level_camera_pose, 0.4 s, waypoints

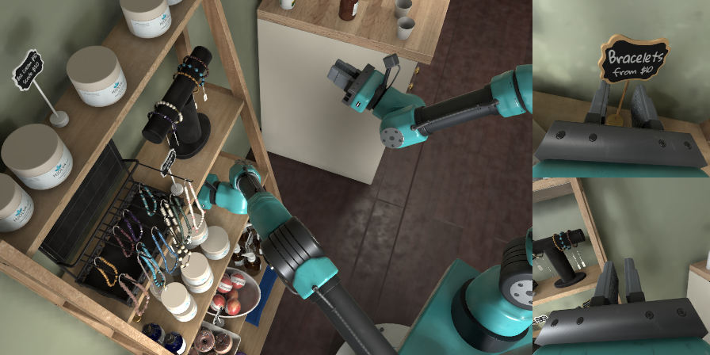R 152 842 752, -81 -19 55, 55 5 83, 13. L -267 1242 665, -95 12 28, 28 0 96, 32. Camera 1314, -1 87 49, 100 1 0
R538711438419481555555505583013 L433810416405512528528500596032

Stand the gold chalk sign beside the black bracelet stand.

L433810416405512528528500596002
